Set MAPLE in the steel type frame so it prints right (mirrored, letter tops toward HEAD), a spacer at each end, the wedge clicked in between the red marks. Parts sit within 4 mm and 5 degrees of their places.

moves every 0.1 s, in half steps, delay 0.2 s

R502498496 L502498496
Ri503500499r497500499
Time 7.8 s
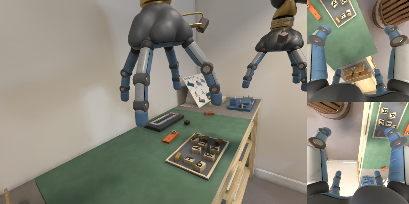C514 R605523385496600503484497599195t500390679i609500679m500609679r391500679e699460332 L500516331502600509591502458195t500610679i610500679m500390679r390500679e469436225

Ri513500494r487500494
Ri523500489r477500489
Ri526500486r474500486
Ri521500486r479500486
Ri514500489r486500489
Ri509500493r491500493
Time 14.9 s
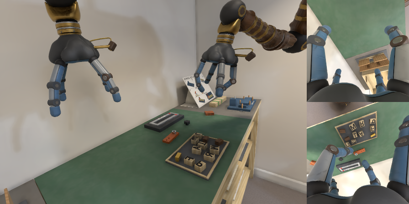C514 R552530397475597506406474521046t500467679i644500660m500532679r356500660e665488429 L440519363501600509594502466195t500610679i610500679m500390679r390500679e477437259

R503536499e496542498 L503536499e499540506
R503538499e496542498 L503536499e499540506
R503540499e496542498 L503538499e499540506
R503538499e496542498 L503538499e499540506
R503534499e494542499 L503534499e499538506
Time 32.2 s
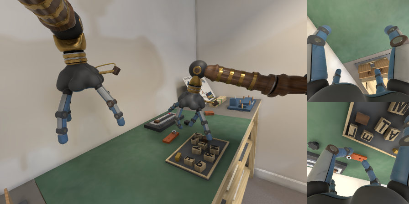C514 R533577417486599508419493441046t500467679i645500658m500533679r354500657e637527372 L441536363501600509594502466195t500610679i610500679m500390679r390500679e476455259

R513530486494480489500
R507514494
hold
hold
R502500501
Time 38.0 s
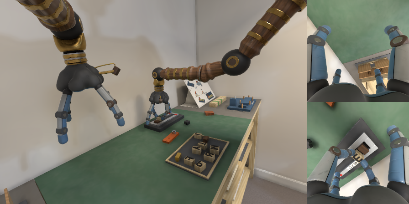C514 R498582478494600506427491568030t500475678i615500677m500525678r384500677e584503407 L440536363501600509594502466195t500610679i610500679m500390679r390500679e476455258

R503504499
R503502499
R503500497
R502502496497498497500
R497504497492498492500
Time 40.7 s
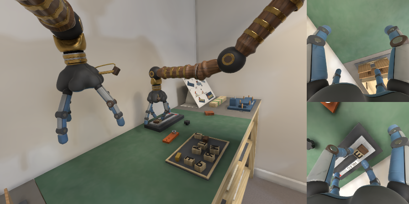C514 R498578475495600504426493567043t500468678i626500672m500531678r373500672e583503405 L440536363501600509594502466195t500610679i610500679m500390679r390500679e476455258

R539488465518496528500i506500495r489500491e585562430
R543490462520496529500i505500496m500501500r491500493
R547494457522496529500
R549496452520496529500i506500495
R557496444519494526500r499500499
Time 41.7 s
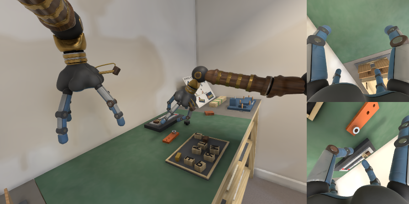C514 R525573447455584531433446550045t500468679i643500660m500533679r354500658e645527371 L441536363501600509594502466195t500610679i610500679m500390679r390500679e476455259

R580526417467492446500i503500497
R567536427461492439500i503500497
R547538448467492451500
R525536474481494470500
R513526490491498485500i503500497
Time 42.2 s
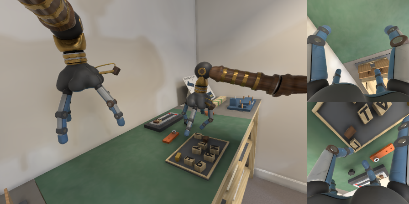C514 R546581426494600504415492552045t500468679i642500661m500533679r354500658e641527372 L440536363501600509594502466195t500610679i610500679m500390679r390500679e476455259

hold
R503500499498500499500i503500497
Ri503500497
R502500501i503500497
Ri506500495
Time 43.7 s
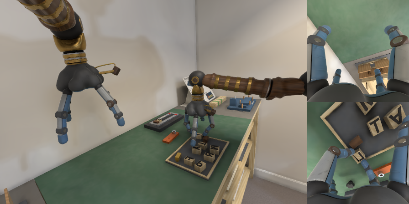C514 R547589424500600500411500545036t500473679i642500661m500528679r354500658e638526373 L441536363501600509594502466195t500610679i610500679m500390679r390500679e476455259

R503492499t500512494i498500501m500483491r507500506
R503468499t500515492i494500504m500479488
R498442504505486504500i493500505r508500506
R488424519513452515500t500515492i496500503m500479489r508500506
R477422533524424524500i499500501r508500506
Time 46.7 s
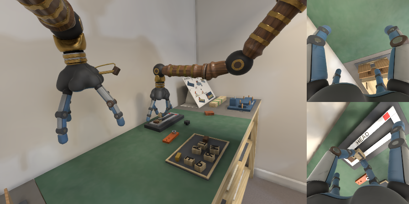C514 R500577480494600507576510436030t500475678i628500672m500525678r379500675e592504415 L440536363501600509594502466195t500610679i610500679m500390679r390500679e476455258

R503506499499498502500e494490513
Re490494507
hold
Rm498480489
hold
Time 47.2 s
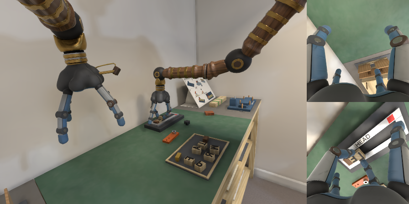C514 R501581480494600506579509440030t500475678i628500672m500525678r379500675e595502421 L441536363501600509594502466195t500610679i610500679m500390679r390500679e476455258

R502498496
hold
hold
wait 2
R503500499500498500500
R503502499
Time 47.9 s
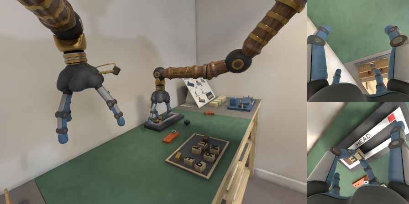C514 R500581480494600506579509439030t500475678i628500672m499525678r379500675e595502421 L441536363501600509594502466195t500610679i610500679m500390679r390500679e476455258

R503504499
Re495490511
R503500497
R503502497498500499500
R499506497494500493500
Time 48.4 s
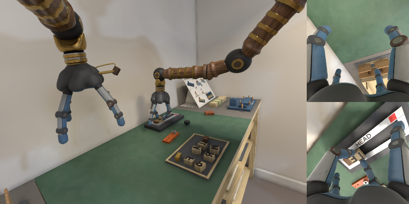C514 R500582480494600506580509440030t500475678i628500672m499525678r379500675e595502422 L441536363501600509594502466195t500610679i610500679m500390679r390500679e476455258

R498508499491500490500
R497508497492500492500t500515492m500481490
R497504497495500496500
R500500496
hold
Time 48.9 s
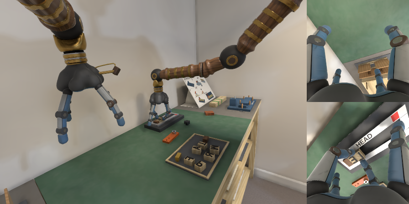C514 R499584480499600501580501440030t500475678i628500672m500525678r379500675e588496425 L440536363501600509594502466195t500610679i610500679m500390679r390500679e476455259

R502496496
hold
hold
R503496499t500513493m499484492
R504496500t500506497m499493497
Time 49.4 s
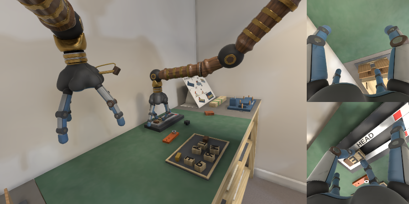C514 R499584479500600500580500440030t500475678i628500672m500525678r379500675e588496425 L441536363501600509594502466195t500610679i610500679m500390679r390500679e476455258

Rt500499500i501500500m500501500
hold
Rt500498500m500501500
R503496499t500498500m500502500
R503486499t500495500m500504500r498500499
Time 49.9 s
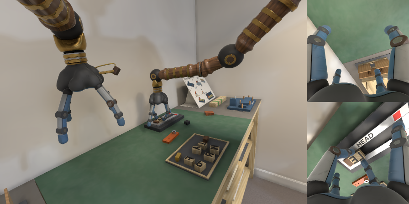C514 R499584479500600500580500440034t500473679i628500672m500527678r379500675e588496425 L441536363501600509594502466195t500610679i610500679m500390679r390500679e476455258

R503474497i509500494m500505500r487500492
R507468484502500505500i513500490r481500488
R513466466504500511500r482500487e546538481
R521474446506500516500i509500493r489500491
R524482434508500521500i510500492r492500493
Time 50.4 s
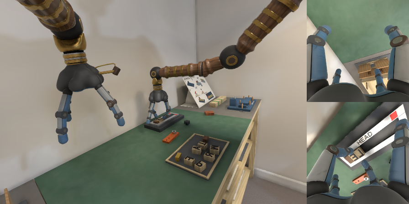C514 R500579477497600502580503440044t500468679i637500665m500532678r365500667e595502423 L440536363501600509594502466195t500610679i610500679m500390679r390500679e476455258

R526488426510500522500i508500493e581558446
R527490414509502524500e588552449
R531494404507506525500i502500498e589548436
R531496400503514523500r499500499e579542425
R528496401499524522500e565536417
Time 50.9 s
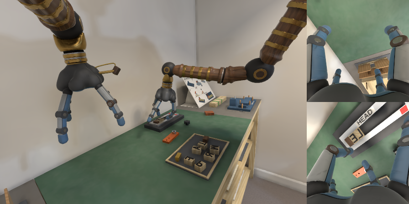C514 R505574460479597510577523440045t500468679i645500659m500532678r355500658e614516409 L441536363501600509594502466195t500610679i610500679m500390679r390500679e476455258

R526498400494530519500e550530400
R527498398490536518500e533522384
R528498396487540514500e523514373
R530500391483546510500
R532504383480550506500
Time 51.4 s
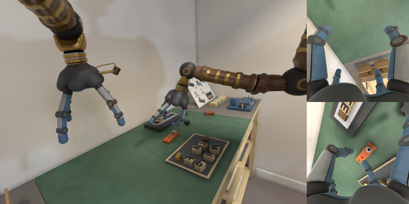C514 R512573434463592515555535424045t500468679i646500658m500532678r354500658e632526380 L441536363501600509594502466195t500610679i610500679m500390679r390500679e476455259

R532506381476556500500e513490396
R533506379471560496500e505486413
R532508381470566489500e496486429
R532512383470570483500e486484437
R532516383470574478500e470480434
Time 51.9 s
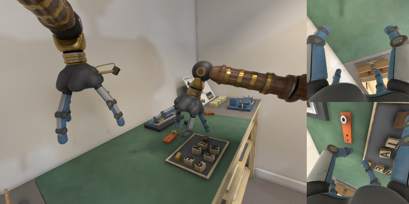C514 R520573403466593514509518402045t500468679i646500658m500532678r354500657e636524347 L440536362501600509594502466195t500610679i610500679m500390679r390500679e476455259

R531520385472578475500e455470423
R525524402477578473500e443462420
R518528423484570476500e443458427
R512530453491550485500
R507528479494530493500
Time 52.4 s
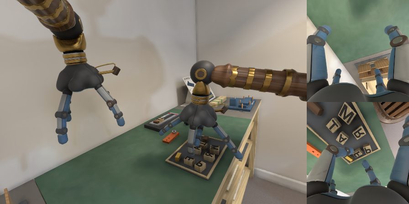C514 R529579370495600503437499423045t500468679i646500658m500532678r354500657e626514320 L440536363501600509594502466195t500610679i610500679m500390679r390500679e476455259

R506516496
R504504500500502500500
hold
hold
R503514499500500500500
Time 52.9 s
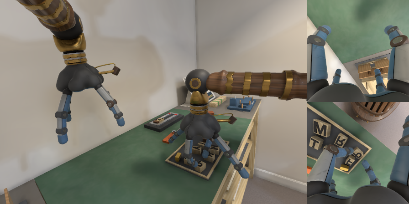C514 R530584366500600500423500437045t500468679i646500658m500532678r354500657e623512317 L441536363501600509594502466195t500610679i610500679m500390679r390500679e476455259

R503526499
R502520501e504512521
Re513522536
Re516524544
Re514522548
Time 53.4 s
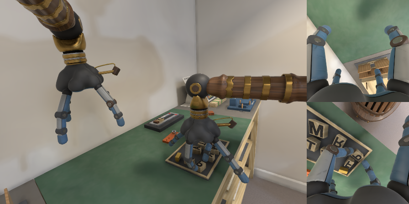C514 R530588365500600500423501437045t500468679i646500658m500532678r354500657e625514321 L440536363501600509594502466195t500610679i610500679m500390679r390500679e476455259

Re513522549
Re511522549
Re511520549
Re509518550
Re508516552
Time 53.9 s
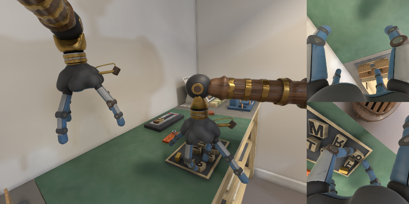C514 R530588365500600501423501437045t500468679i646500658m500532678r354500657e629519331 L441536363501600509594502466195t500610679i610500679m500390679r390500679e476455259

Re508514552
Re506512551
Re504512550
Re504512552
Re504510552
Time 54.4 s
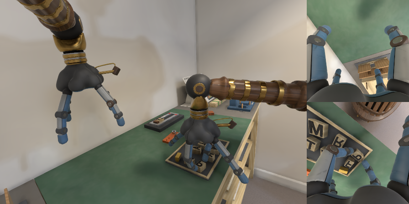C514 R530588365500600501423501437045t500468679i646500658m500532678r354500657e633524347 L440536363501600509594502466195t500610679i610500679m500390679r390500679e476455259

Re502508549
Re501506546
Re500504544
Re499504541
Re499504537
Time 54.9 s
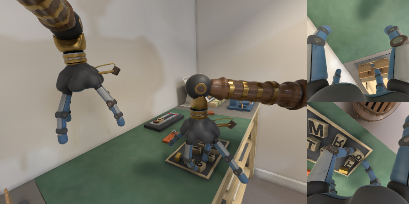C514 R530588365500600501423500437045t500468679i646500658m500532678r354500657e634526357 L440536363501600509594502466195t500610679i610500679m500390679r390500679e476455259

Re499502532
Re498502530
hold
Re496502524
hold
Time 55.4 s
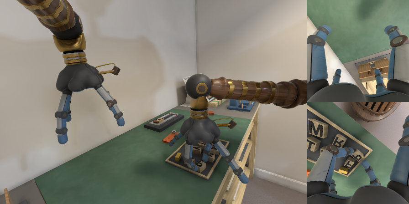C514 R530588365500600500423500437045t500468679i646500658m500532678r354500657e634526362 L440536363501600509594502466195t500610679i610500679m500390679r390500679e476455259

Re497500523
hold
hold
R503500503t500505500m500496500
R504504502e495500515
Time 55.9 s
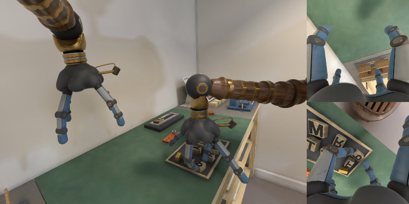C514 R530588365500600500423500437045t500468679i646500658m500532678r354500657e634526364 L440536363501600509594502466195t500610679i610500679m500390679r390500679e476455259

R504506502t500505500m500496500e495500515
Rt500505500m500496500
Rm500496500
Rt500501500m500498500
R503488499t500505497i498500502m500493496r502500502
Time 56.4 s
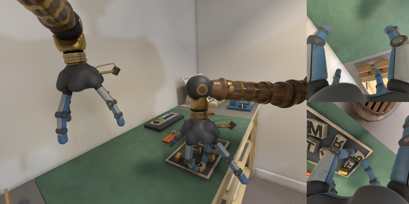C514 R530589365500600500423500437035t500474679i646500658m500528679r354500657e634526366 L440536363501600509594502466195t500610679i610500679m500390679r390500679e476455259

R504466500t500510494i492500506m500485492r506500505
R501448513501508507500t500514492m500480489r508500506
R496444540506524520500i492500506r508500506
R491450570510538533500t500513493i492500506m500480489r508500506
R488462597512542542500i492500505r508500505
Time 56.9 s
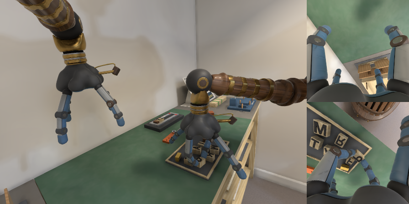C514 R530583366498600501421499439030t500476678i639500663m500526678r359500662e635526365 L440536363501600509594502466195t500610679i610500679m500390679r390500679e476455259

R485472618512540547500i492500505r508500505
R485480624510538548500i492500505r508500505
R481486627505536544500i492500505r507500504
R481490627501534538500i492500505r507500504
R481492629495534531500i491500504r507500504
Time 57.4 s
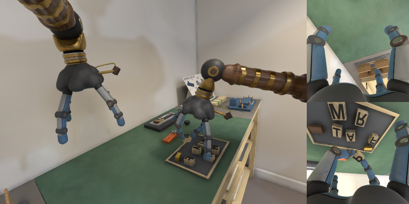C514 R524573393464592515410470469030t500476678i628500670m500526678r371500670e647524348 L441536362501600509594502466195t500610679i610500679m500390679r390500679e476455259

R479494628491532525500i493500504r506500503
R477494627488532517500i495500502r506500503
R477496627483532508500r505500503
R479498624480530500500
R480500616479528493500
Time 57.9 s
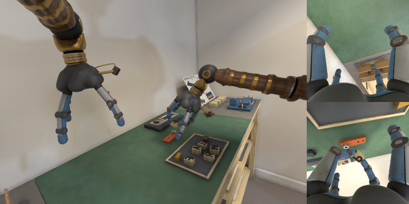C514 R517571428449583524415447499030t500476678i617500677m500526678r381500675e641526356 L440536363501600509594502466195t500610679i610500679m500390679r390500679e476455259

R482502610479528489500
R482502606478528481500e427474632
R480502600477528477500e407462618
R476502594478528475500e393450604
R479504589481528474500e389440589
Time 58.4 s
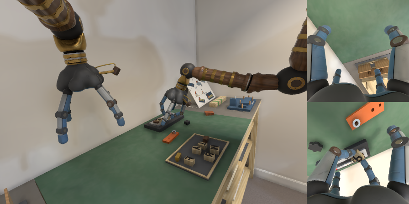C514 R512572460462591519416458533030t500476678i615500677m500526678r384500677e626524390 L441536363501600509594502466195t500610679i610500679m500390679r390500679e476455259

R482510577481528474500e390432576
R483516563484530478500e402430569
R490520548490526483500
R500526526496516489500
R503526508499508497500
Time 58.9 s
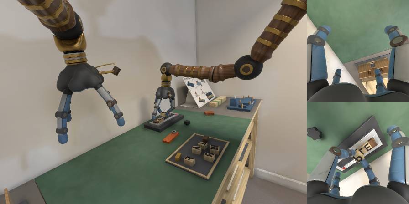C514 R506576482488599507423486562030t500476678i615500677m500526678r384500677e598508413 L440536363501600509594502466195t500610679i610500679m500390679r390500679e476455259

R504514500
hold
R503498499502500501500
R503500499
hold
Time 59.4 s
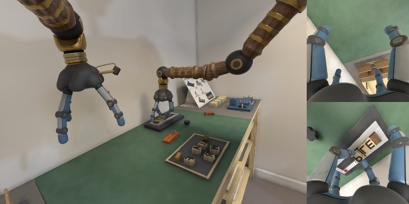C514 R506581486493600505427492568030t500476678i615500677m500526678r384500677e593503417 L441536363501600509594502466195t500610679i610500679m500390679r390500679e476455258

R503502499
R503504499502498501500
R503504497
R505504498
R505502498
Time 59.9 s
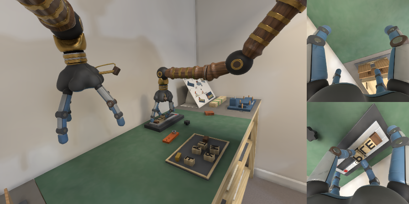C514 R506582486493600506427491568030t500476678i615500677m500526678r384500677e594504417 L441536363501600509594502466195t500610679i610500679m500390679r390500679e476455258

R503500497497500497500
R499502497492500492500
R496506498491500490500
R497506497492500492500
R497504497495500496500
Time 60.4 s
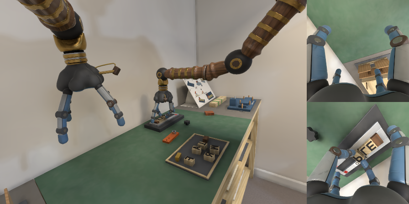C514 R506583485497600503427496568030t500476678i615500677m500526678r384500677e590500420 L441536363501600509594502466195t500610679i610500679m500390679r390500679e476455258

R500500496
R500496496
hold
hold
Rt500512494m499482491
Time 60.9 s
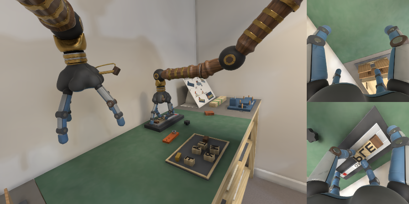C514 R505584485500600500427500568030t500476678i615500677m500526678r384500677e587498421 L441536363501600509594502466195t500610679i610500679m500390679r390500679e476455258

R504496500t500505497m500492496
Rt500499500m501500500
Rt500499500m500501500
R503498499t500499500m500501500
R503496499t500498500m500502500
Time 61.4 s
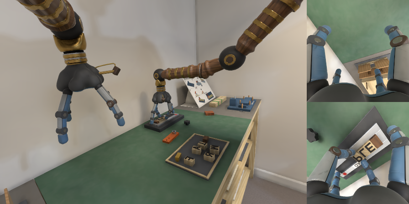C514 R505584485500600500427500568032t500475678i615500677m500527678r384500677e588498421 L441536363501600509594502466195t500610679i610500679m500390679r390500679e476455258

R503486499t500496500m500503500
R503476497
R507470488504498506500t500496500i511500494r489500494
R510468476507496514500i520500489m500501500r481500490
R517474462511494520500t500498500m500501500r477500486
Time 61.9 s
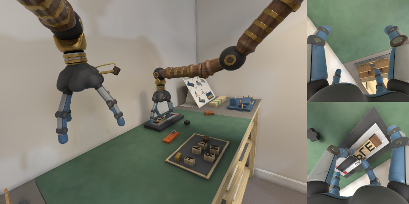C514 R505581485499600501426499568040t500471678i616500677m500531678r384500677e590501419 L441536363501600509594502466195t500610679i610500679m500390679r390500679e476455258

R521482452514496523500i514500491r484500489
R525488443517496527500t500499501i512500491m500501501e581562431
R525490437518494528500i510500492r495500496
R526492431518494530500i507500494r495500496
R529494423518494530500r495500496
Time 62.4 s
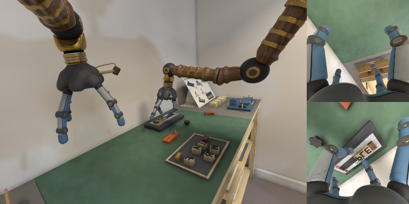C514 R509575473478597513426475563045t500468679i641500662m500532679r362500664e612518400 L441536363501600509594502466195t500610679i610500679m500390679r390500679e476455258

R532496416518494528500r495500495
R535496404517496525500
R539498391517494521500i501500500r496500496
R542500383512492512500r497500497
R541502381504492500500r497500497
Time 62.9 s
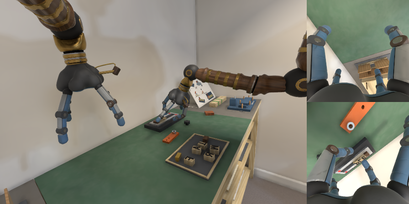C514 R516573451454585526433448553045t500468679i645500658m500532679r359500662e637527371 L441536363501600509594502466195t500610679i610500679m500390679r390500679e476455259

R540504384499494488500
R535508384491494476500r497500497
R535512386483492464500r497500497
R535516386476492455500r497500497
R532522396474492449500r497500497
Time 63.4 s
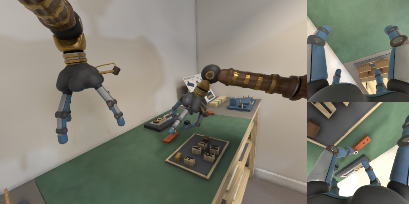C514 R527574418461589523425455548045t500468679i646500657m500532679r361500663e648526359 L441536363501600509594502466195t500610679i610500679m500390679r390500679e476455259

R528528412474490449500
R522532435478492460500r495500496
R513534466486496477500r494500495
R506526487491498490500r495500496
R506512496r495500496
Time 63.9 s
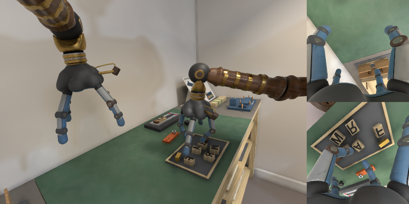C514 R535581395495600504412494547045t500468679i646500657m500532679r363500665e638527367 L440536363501600509594502466195t500610679i610500679m500390679r390500679e476455259

Rr495500496
Rr495500496
hold
hold
Rr498500498
